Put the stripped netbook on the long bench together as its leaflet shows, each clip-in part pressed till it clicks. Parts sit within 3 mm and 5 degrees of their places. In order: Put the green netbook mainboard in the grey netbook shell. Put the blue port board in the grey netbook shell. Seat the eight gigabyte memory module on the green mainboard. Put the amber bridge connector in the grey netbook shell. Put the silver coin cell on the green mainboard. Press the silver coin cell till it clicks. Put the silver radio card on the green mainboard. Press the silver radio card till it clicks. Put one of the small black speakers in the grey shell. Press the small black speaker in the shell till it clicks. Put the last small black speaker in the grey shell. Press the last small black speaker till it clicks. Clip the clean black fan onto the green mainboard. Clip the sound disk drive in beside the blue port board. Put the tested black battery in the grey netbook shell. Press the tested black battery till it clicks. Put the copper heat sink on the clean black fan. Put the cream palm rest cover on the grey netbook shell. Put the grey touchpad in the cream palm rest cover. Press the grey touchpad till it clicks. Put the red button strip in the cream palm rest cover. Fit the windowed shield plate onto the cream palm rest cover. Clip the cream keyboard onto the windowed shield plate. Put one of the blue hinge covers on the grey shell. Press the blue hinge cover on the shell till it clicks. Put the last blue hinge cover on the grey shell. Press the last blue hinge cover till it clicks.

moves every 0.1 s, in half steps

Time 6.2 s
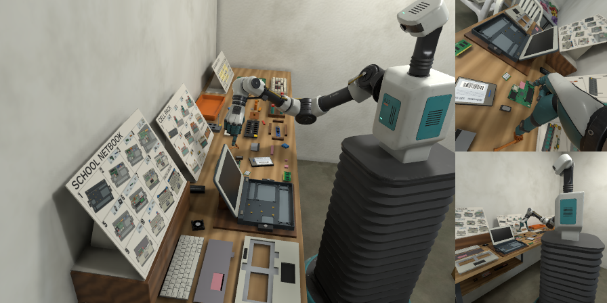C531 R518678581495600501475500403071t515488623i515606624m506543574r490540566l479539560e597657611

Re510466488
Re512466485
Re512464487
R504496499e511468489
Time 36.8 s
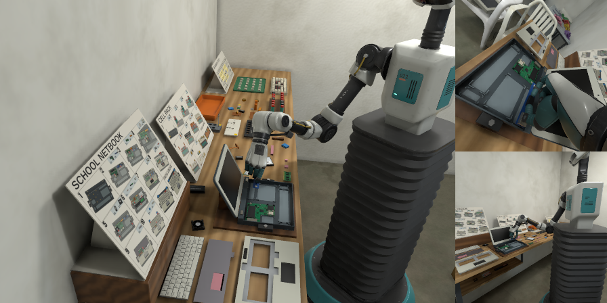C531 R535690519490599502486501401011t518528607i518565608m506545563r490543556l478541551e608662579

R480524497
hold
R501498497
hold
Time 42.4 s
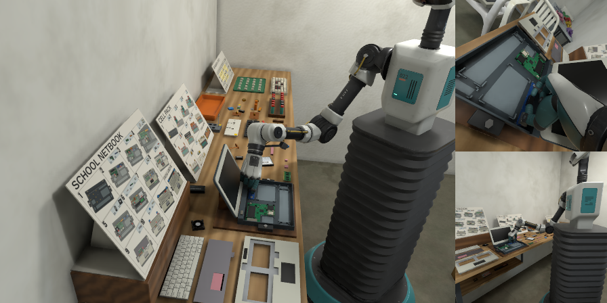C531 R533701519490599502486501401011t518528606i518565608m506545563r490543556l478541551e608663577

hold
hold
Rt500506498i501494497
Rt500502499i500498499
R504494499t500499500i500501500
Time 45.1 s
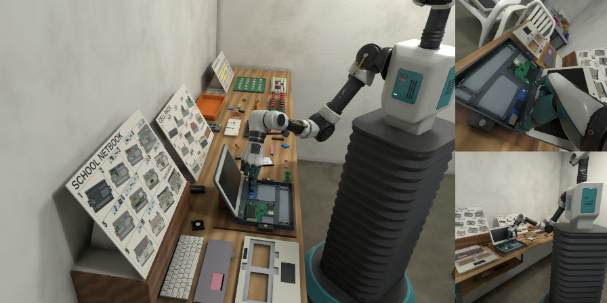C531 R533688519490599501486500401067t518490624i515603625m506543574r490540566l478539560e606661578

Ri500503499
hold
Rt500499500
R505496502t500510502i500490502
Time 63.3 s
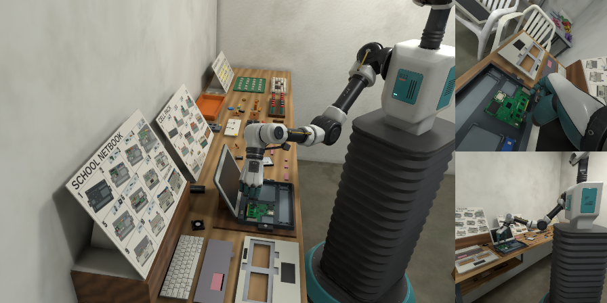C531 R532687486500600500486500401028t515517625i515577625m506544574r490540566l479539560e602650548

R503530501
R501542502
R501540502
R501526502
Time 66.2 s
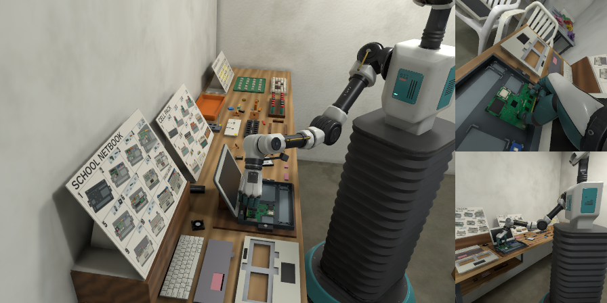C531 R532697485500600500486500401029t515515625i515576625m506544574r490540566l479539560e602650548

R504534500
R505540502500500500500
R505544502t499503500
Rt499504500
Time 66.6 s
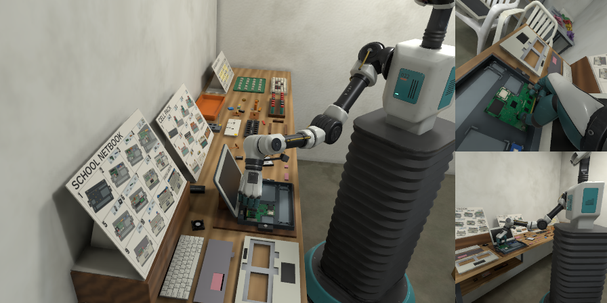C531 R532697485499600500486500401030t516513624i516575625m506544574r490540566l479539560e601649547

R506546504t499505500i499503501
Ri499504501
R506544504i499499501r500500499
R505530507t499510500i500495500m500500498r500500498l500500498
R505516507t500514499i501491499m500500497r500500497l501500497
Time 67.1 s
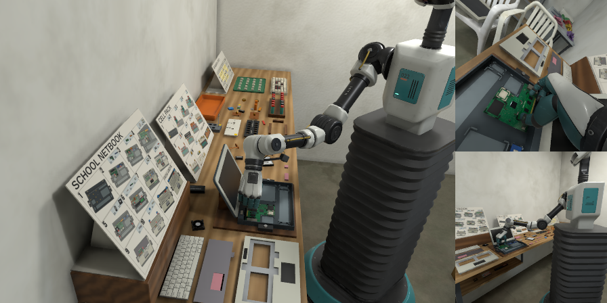C531 R532697485500600500486500401030t516513624i515574625m506544573r490540565l479539559e601648547

R505500507i501493499m500500497r500500497
R506482504t499510499i500493499m500500497r500500497l501501497
R505460502t500505499i500495499m500500497r500500497
R505440502t500497500i500497499m500500497r500500497l500500498
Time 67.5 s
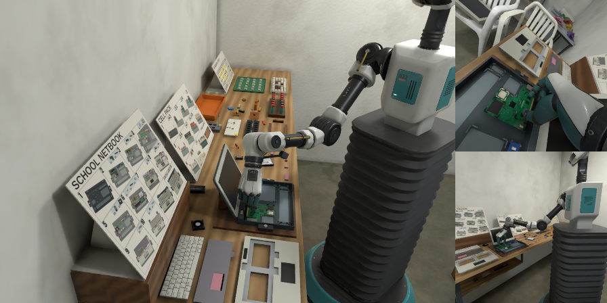C531 R532694485500600500486500401018t516523623i516569624m506544569r490540561l479540555e602650548

R505444502t499493501i499508501m500500502r500500502l500500503
R504460500m500500506
R502478499l500500503
Rt500499500r500500502l500500502
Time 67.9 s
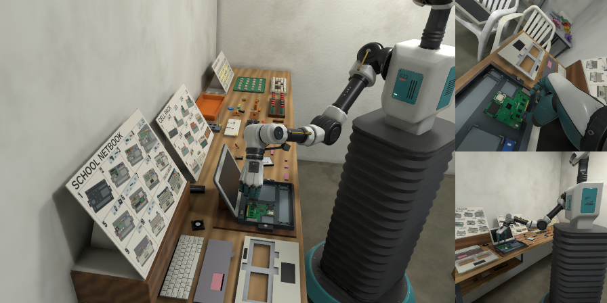C531 R532687485500600500486500401028t515517624i515577626m506544574r490540564l479540558e602649547

Rr500500502
Rr500500502l500499501
hold
Rt500499500i500501500
Rt500493501i500507501
Rt500485501i500519500
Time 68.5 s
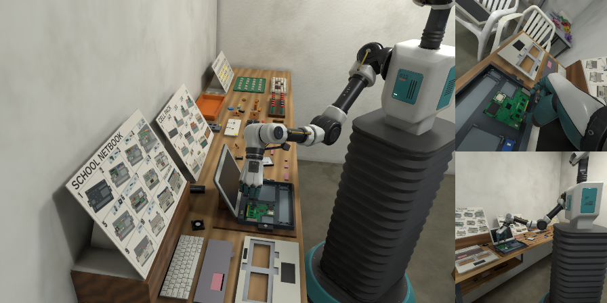C531 R532687485500600500486500401031t515515625i515579626m506544575r490540566l479539560e602649547

Rt501481500i501521499
Rt501481499i501519498
hold
Rt500491498i500505499
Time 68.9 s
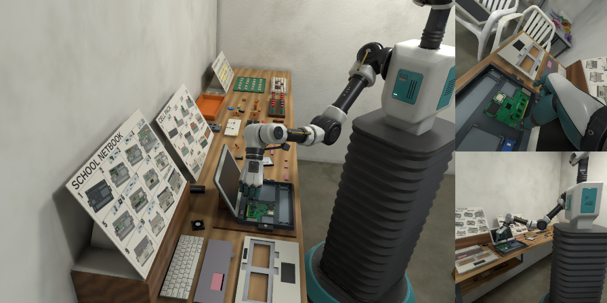C531 R532687485500600500486500401066t516492624i516604624m506544575r490540566l479539560e601649547

hold
Ri500501500
hold
R505498507500506500500t500511501i500489501
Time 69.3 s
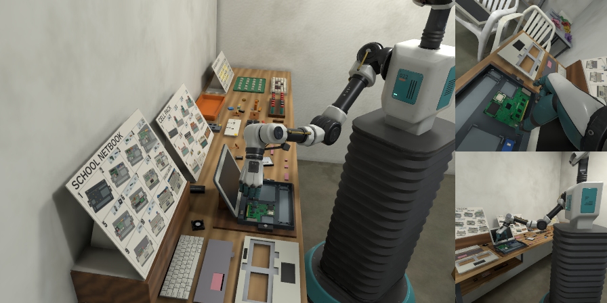C531 R532687485500600500486500401071t515488623i516605624m506544575r490540566l479539560e601649547

R508498521500516500500i500488501
R512498543501534502500t500513500i500488500
R516498567501550502500t500510496i500487489
R520500582501564502500t500511489i500486483
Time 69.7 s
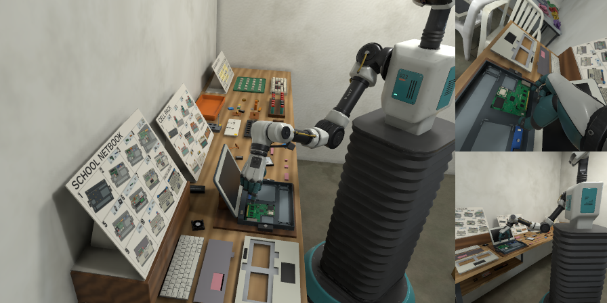C531 R534687494500600500463500407042t516506622i516583619m506544575r490540566l479539560e607656552

R522502592501570502500t500512486i500492488
R522502594503574503500t500505497i500500502m500500499r500500499l500500499
R521502597503574503500t499501496i500500497r499500500l501500500
R522500594503576501500t500501497i500499498
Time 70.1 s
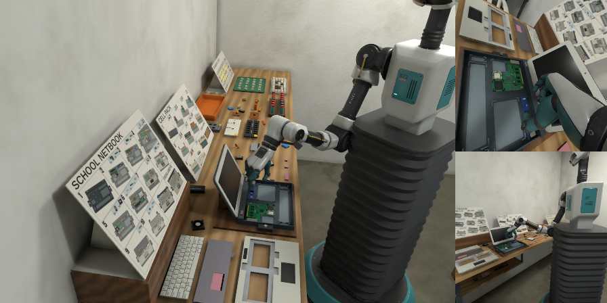C531 R537688510498600501428499430033t515513614i516580614m506544574r490540565l479539559e621665562

R521502597503576501500t500505495i500496496m500500499r500500499l500501499
R522502594504576500500t500502495i500500497m500500501r500500501l500501500
R521502597504574500500t500500501i500499500m500500501r501500500
R518500600504574500500t500499498i500501498r500500501l500500501
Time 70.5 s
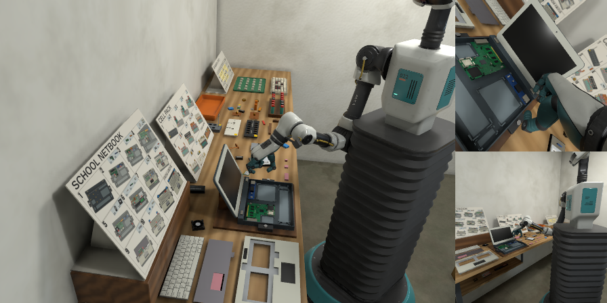C531 R541688528499600502404499472029t515516608i516578608m506544574r490540566l479540559e631669568

R512502607504574500500i500501499
R501502617504572499500
R486502629504568499500
R474500638504562499500
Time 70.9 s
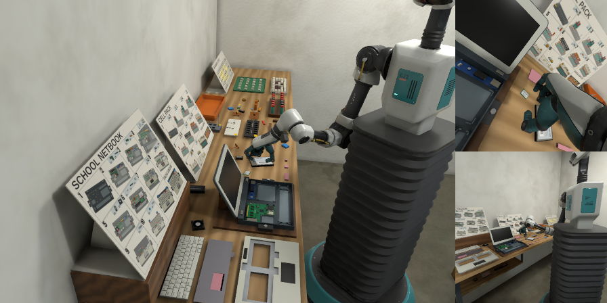C531 R541689553501600504403500523030t516516607i516578607m506544574r490540566l478539560e631670580

R469500640504558499500
R469500640504558499500
R469500640504558499500
R468498638502558499500
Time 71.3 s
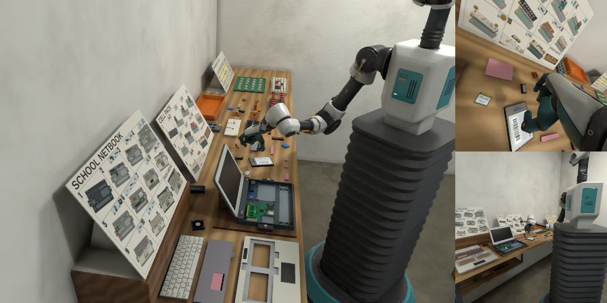C531 R535690580503600504418500558030t516516607i516579607m506544574r490540566l478539560e620665603

R468498638502558499500
R468498638502558499500
R469498640504558499500
R471498639501558497500
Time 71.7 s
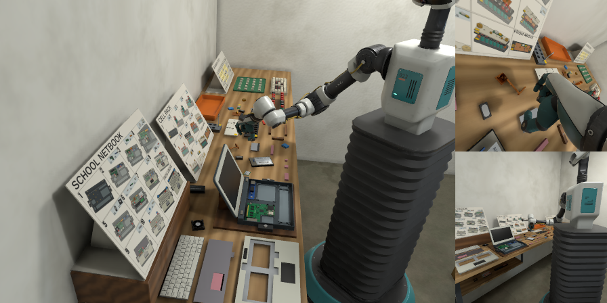C531 R529691606506600504445500584030t516516607i516579607m506544574r490540566l478539560e611652623

R469498640501558497500
R468498638502558499500
R470498637502558499500
R472496626502552499500
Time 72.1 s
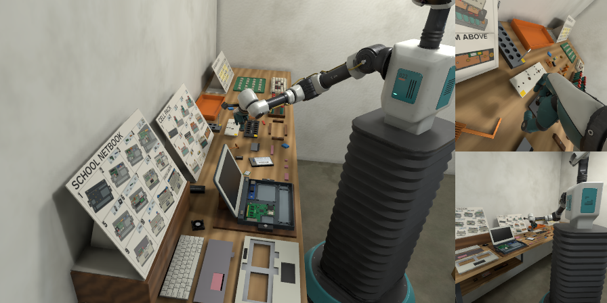C531 R523691633508600501480500598030t516516607i516579607m506544574r490540566l478539560e603638633

R477496611502546499500
R484496577502532499500
R495498538
R501498508
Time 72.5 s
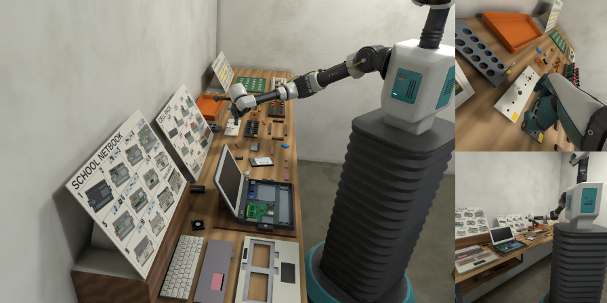C531 R520691646509600500499500600030t516516607i516579607m506544574r490540566l478539560e597635631

hold
R503496497500500500500
hold
hold
hold
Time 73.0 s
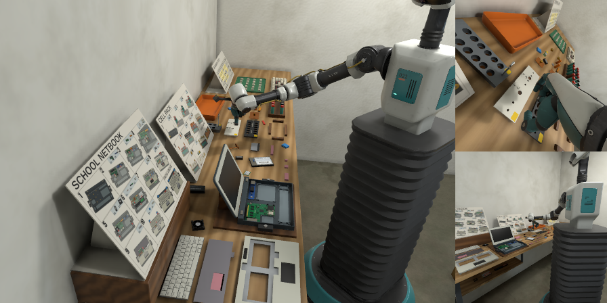C531 R520691646509600500499500600030t516516607i516579607m506544574r490540566l478539560e597635631

B498497496
B493492490
B488486483
B484481477
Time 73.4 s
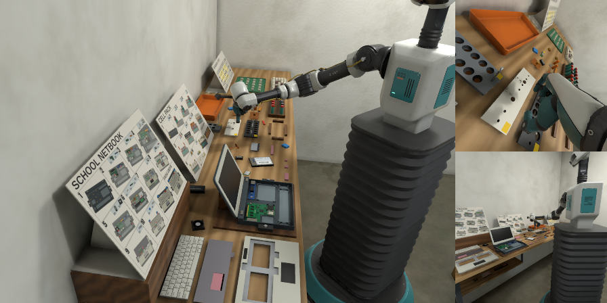C531 R522691653509600500501500600030t516516607i516579607m506544574r490540566l478539560e600635636

B480476471
B477473467
B475471464
B474470462
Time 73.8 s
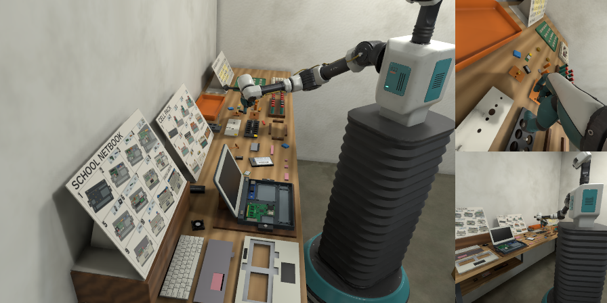C531 R535691686509600499512500599030t516516607i516579607m506544574r490540566l478539560e609635657

B474469462
B475471464
B477473467
B480477471
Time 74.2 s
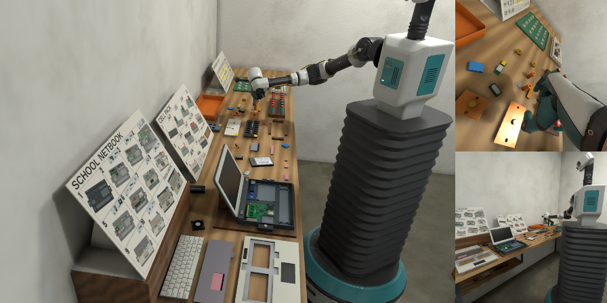C531 R549691712509600498521500598030t516516607i516579607m506544574r490540566l478539560e622635679

B484481476
B489486483
B494492490
R498496494
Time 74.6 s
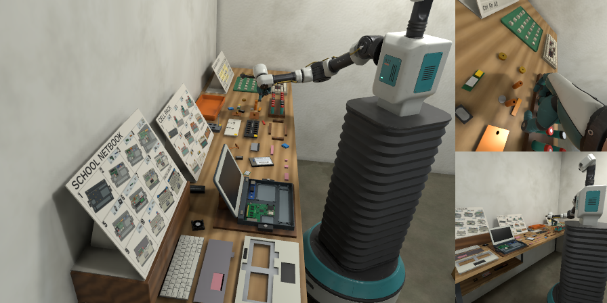C531 R559691727508600497526500597030t516516607i516579607m506544574r490540566l478539560e629635690

hold
hold
hold
hold
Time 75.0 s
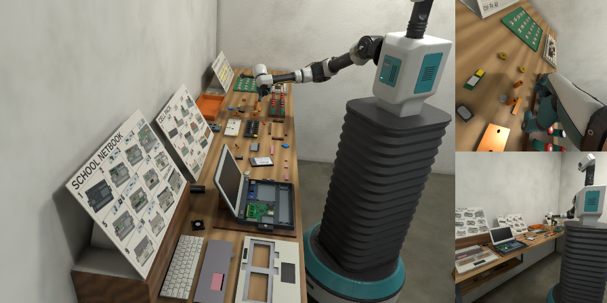C531 R558691726509600498526500597030t516516607i516579607m506544574r490540566l478539560e629635690

hold
hold
hold
R500512494
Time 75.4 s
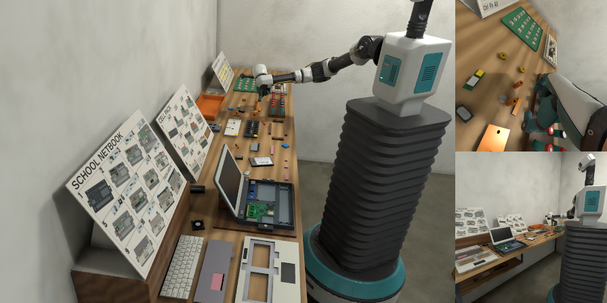C531 R558691726509600497526500597030t516516607i516579607m506544574r490540566l478539560e629635690

R498532490
R498554488
R497562491
R500558494
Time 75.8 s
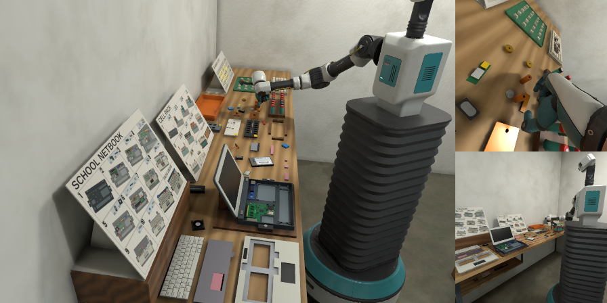C531 R558702724509600497526500597030t516516607i516579607m506544574r490540566l478539560e627641684

R501542497
R502520499
hold
R503498497
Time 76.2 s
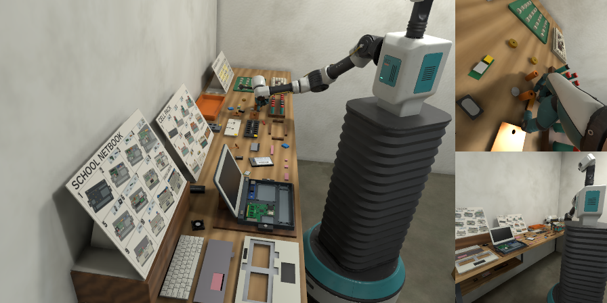C531 R557706724509600497526500597030t516516607i516579607m506544574r490540566l478539560e625644680

hold
hold
R502496499t501505499i501495500
hold
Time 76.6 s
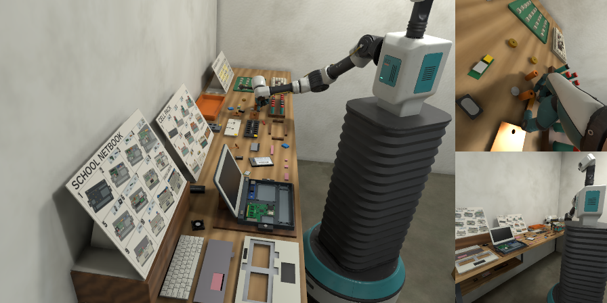C531 R558706724509600498526500597028t516517607i516577607m506544574r490540566l478539560e625644680

Ri501495500
R504496499t500501500i500499500m500500499
Rt500503500i500496499m500500497r500500498l501500498
Rr500500497
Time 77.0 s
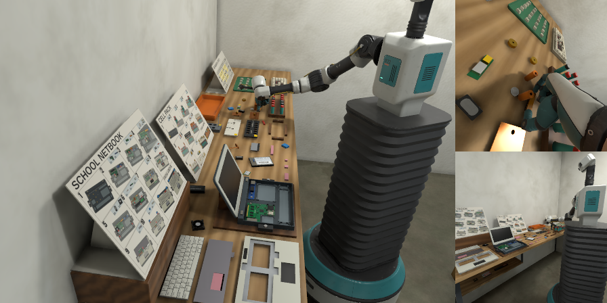C531 R558706725508600498526500597026t516518607i516576608m506544572r490540565l479539559e625644680

Rt500505499m500500497r500500497l501500497
Ri501495499m500500497r500500497
Rt500506499m500500497r500500497l500500498
R501486497i501494498m500500497r500500497l500500498
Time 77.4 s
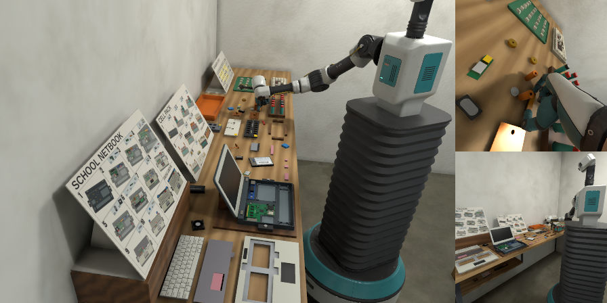C531 R558706724509600498526500597026t516518607i516576608m506544569r490540561l479540556e626644680

R501466497
R500438494503498501500m500500497r500501497l501501498
R498412484503492501500
R493414453500476500500m500500497r500501498l500501498
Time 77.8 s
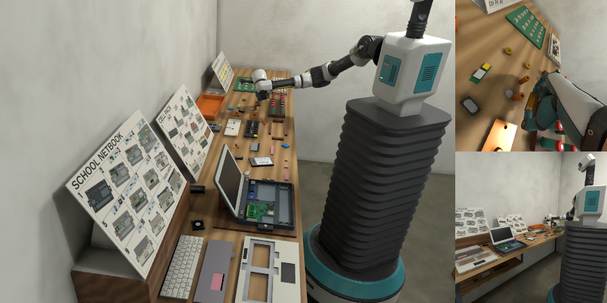C531 R557695723508600499523499597026t516518607i516575607m506544566r490541559l479541553e628640686

R485438414499454498500
R480468384499438498500m500501498r500501498l500500498
R478484372499430498500
R476488372499430498500
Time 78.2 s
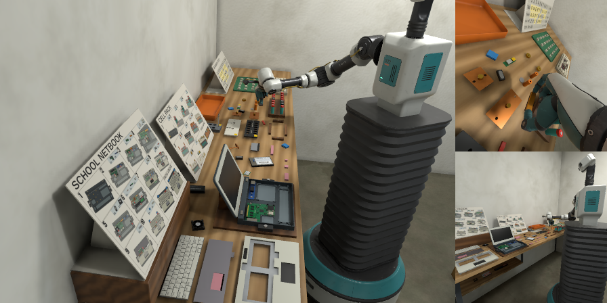C531 R554689705509600502489499599027t516518607i516575607m506545563r490541557l479541552e634641688

R475490369497428499500r499501499l500501499
R475490369498430501500
R476488372500430500500
R475488370500430500500
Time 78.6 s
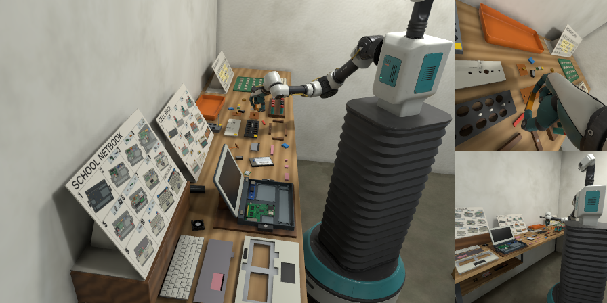C531 R548687678507600506441499581027t516518607i516575607m506545563r490542556l478542551e637651679

R476488372500430500500
R476490372498430501500
R476490372500428500500
R476488372500430500500
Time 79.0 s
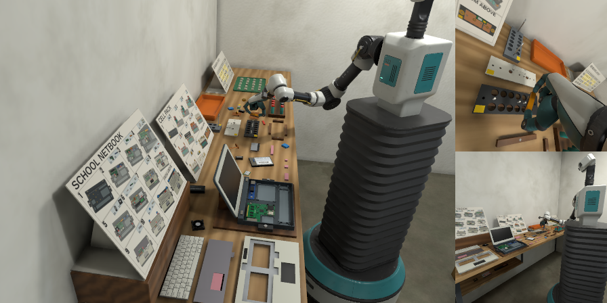C531 R544685654504600509411500546027t516518607i516575607m506545563r490542556l478542551e637660663

R476488372500430500500
R477488370500430500500
R478488372500428500500
R478490372498428501500
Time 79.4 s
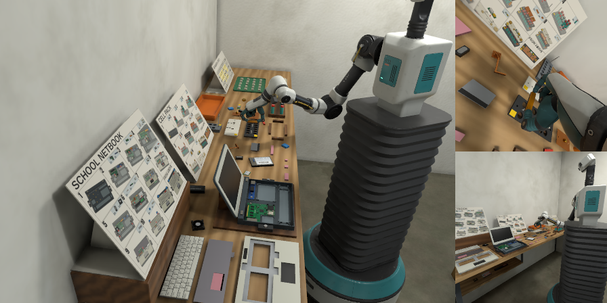C531 R539683630500599510400500502027t516518607i516575607m506545563r490542556l478542551e635665646

R477490374498430501500
R477490374499430498500
R477488374500430500500
R477488374500430500500
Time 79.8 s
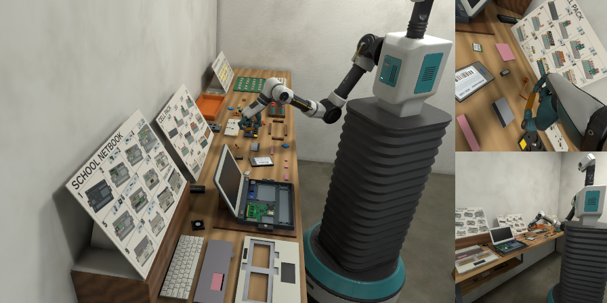C531 R534682610497600509407501463027t516518607i516575607m506545563r490542556l478542551e629665630

R479488374498430501500
R481488385500436500500
R485490401500444500500
R489490431498460501500
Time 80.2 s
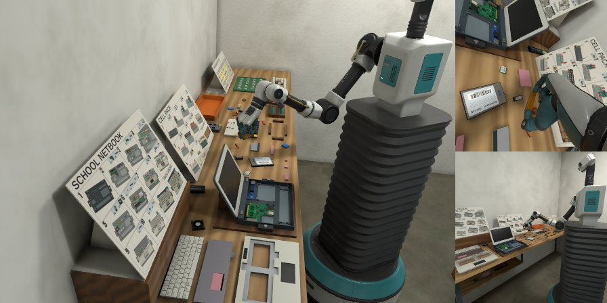C531 R530681586493599507433501425027t516518607i516575607m506545563r490542556l478542551e621659617

R496494465498480501500
hold
hold
hold
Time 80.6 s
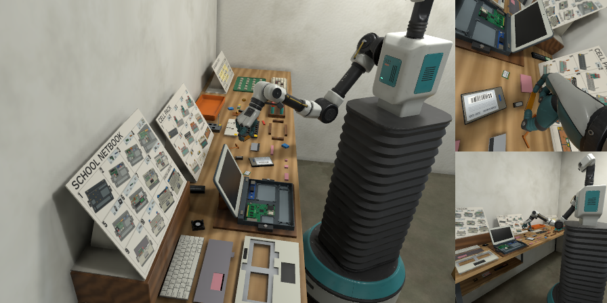C531 R529680583493600506437500422027t516518607i516575607m506545563r490542556l478542551e619657615

hold
B500500501
B501499507
B503497520
B506495536
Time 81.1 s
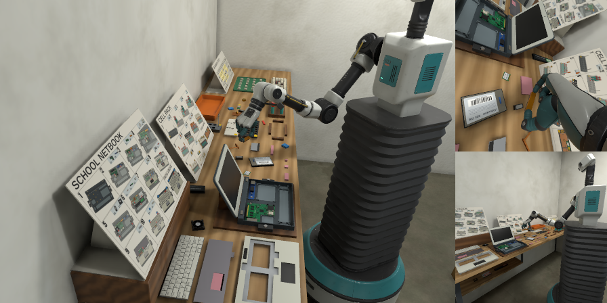C531 R529680580492600506439500421027t516518607i516575607m506545563r490542556l478542551e618658614

B508494550
B510493560
B511491569
B512490574
